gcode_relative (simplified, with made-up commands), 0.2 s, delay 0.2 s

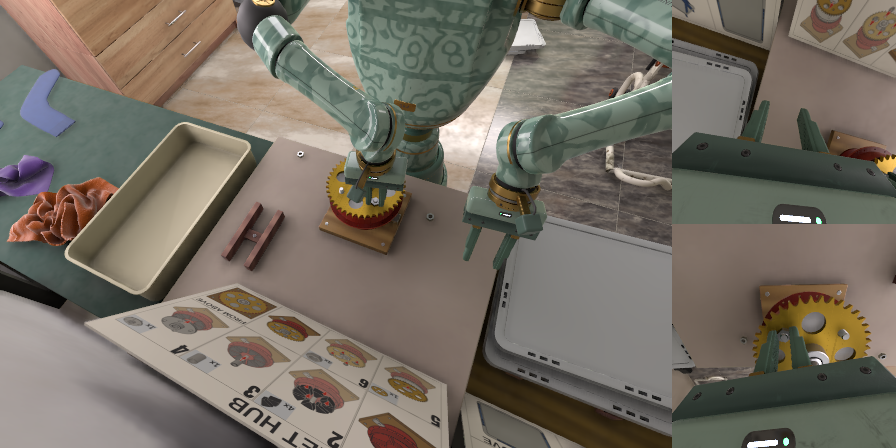R 470 48 147, 0 1 -100, 22 -98 0, 16. L 535 278 185, 43 4 -90, 9 -100 0, 40. Base. Camera 842 193 755, -41 -28 -87, -43 90 -9

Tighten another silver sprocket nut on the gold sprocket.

T1 G91 G1 X-0.2 Y-0.9 Z0.0 A0.0 B-0.1 C-0.5 S0.4
